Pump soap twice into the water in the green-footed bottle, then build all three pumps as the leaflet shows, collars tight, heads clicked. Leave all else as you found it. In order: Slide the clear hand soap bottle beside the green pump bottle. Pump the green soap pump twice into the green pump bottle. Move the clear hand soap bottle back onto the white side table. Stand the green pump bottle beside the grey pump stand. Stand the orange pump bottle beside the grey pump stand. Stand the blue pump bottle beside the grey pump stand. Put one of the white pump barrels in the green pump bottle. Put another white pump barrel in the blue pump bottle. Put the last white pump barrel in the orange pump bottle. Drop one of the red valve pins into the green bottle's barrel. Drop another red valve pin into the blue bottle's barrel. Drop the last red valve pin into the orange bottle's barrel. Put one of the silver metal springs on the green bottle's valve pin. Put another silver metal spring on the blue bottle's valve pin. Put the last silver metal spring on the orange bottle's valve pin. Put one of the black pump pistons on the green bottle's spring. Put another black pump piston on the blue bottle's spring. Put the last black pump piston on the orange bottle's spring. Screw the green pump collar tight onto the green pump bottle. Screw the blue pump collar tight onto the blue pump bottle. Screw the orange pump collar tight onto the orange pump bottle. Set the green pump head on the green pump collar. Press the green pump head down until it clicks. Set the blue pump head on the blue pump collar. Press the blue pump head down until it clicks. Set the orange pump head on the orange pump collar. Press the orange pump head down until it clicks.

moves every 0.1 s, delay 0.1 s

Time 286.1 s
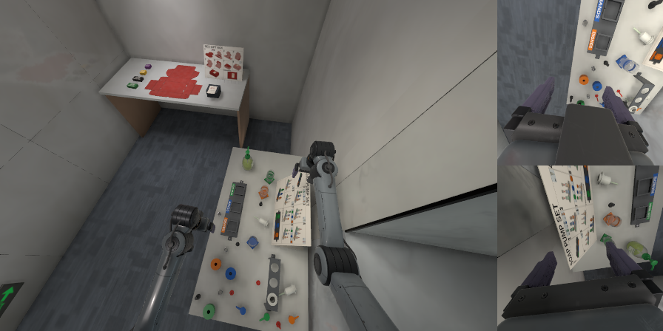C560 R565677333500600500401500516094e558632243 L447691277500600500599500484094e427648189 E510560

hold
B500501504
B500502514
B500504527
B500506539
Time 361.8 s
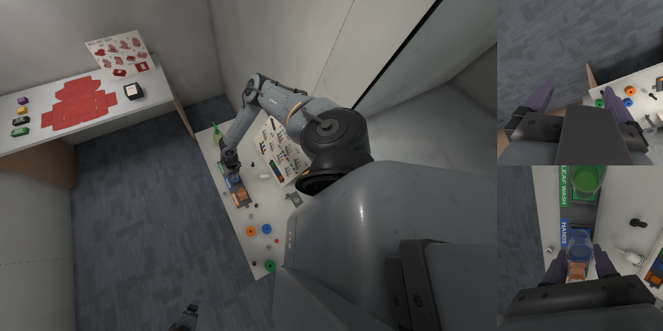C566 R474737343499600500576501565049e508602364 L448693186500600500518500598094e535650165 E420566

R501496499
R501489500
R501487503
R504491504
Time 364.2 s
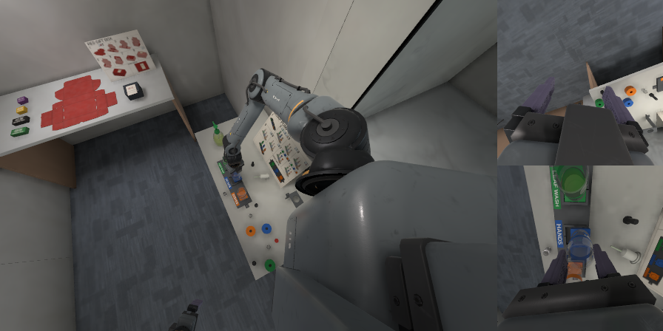C566 R477735344498600503580500560049e511601366 L448693186500600500518500598094e535650165 E420566

R496507497
R498507499
R501507500500500501500
hold
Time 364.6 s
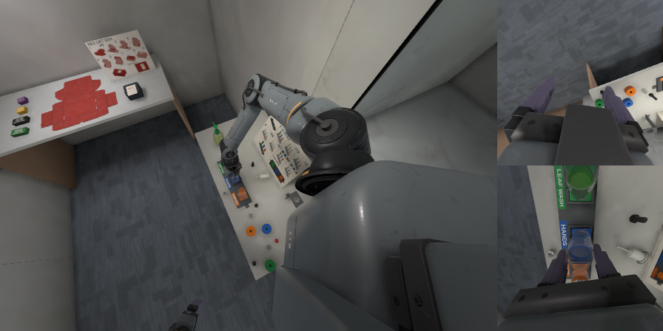C566 R474737342498600504581500559049e508603364 L448693186500600500518500598094e535650165 E420566

hold
R502496500
R501488500
R500486501
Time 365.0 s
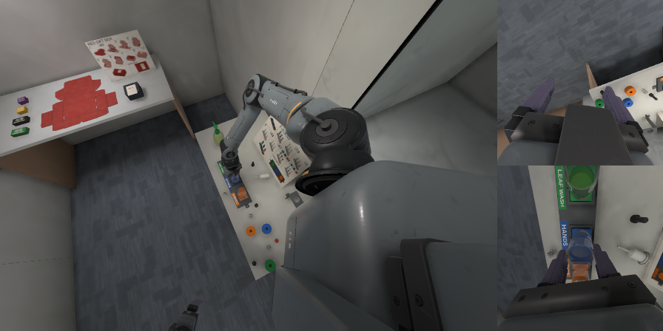C566 R474736342497600504581500559049e509603364 L448693186500600500518500598094e535650165 E420566

R502489503499499500500
R510494507499498499500
R516497512499497499500
R521497516498497499500
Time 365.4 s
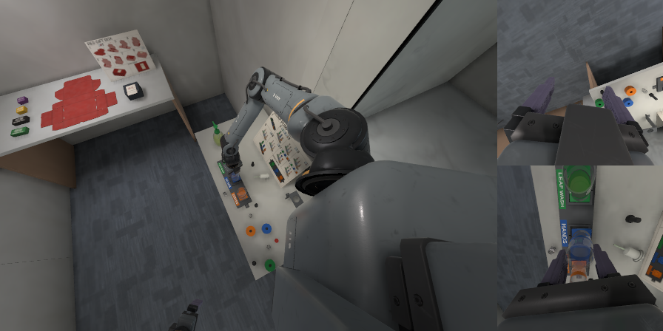C566 R476732344497600503580500560049e512599367 L448693186500600500518500598094e535650165 E420566

R524497518498496498500
R522496517498496498500e512490507
R516496513499497499500e508492505
R508499507
